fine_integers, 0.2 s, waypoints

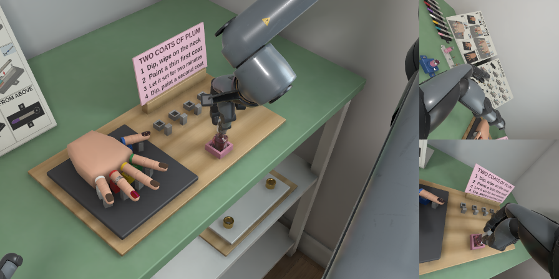R 413 -359 85, 4 -2 -100, 70 -71 4, 8, tips 17 34 124, 24 57 124, 6 58 125, -14 43 56. L 441 168 267, 48 -86 15, -86 -43 28, 96, tips 17 13 122, 29 -106 123, 6 -107 125, -18 -107 121. Base. Camera 133 280 702, 31 -65 -69, -87 -49 8
41314,-35939,8457,28804,11752,412,785,1734,3360,12369,2443,5741,12448,560,5850,12458,-1357,4282,5582,44138,16807,26676,14805,-6063,14489,9600,1684,1261,12196,2905,-10595,12350,560,-10687,12460,-1799,-10704,12098,0,0,0

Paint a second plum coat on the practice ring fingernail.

41313,-35940,8458,28788,11630,432,0,1923,4682,11966,2444,4962,12185,560,5057,12079,-1342,4247,5673,44099,16757,26712,14806,-6067,14484,9600,1683,1261,12196,2906,-10594,12350,560,-10686,12460,-1799,-10704,12098,1,-1,-2
